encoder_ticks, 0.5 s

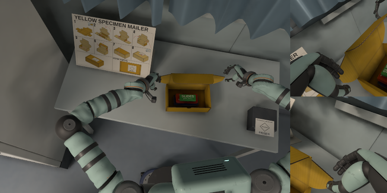R joints 81 83 -81 105 85 -36 75, 572 -257 992, 7 45 -89, 100 -9 4, 24, tips 13 21 104, 18 57 106, 3 58 105. L joints 97 64 -92 107 76 -33 69, 549 78 998, 2 -32 -95, -89 43 -17, 25, tips 12 -20 104, 17 -58 105, 3 -58 105. Torso joints 240. Base. Camera 94 169 2070, 35 -3 -94, -7 -100 0
2975,2991,1126,3245,3011,1635,2905,24,13,21,104,18,57,106,3,58,105,3152,2771,999,3268,2908,1670,2836,25,12,-20,104,17,-58,105,3,-58,105,240,0,0,2048

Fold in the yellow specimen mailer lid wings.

2974,2992,1127,3247,3008,1633,2909,24,13,21,104,18,57,105,3,57,105,3131,2698,1026,3145,2924,1608,3073,24,12,-21,104,17,-57,105,3,-58,106,240,0,0,2048
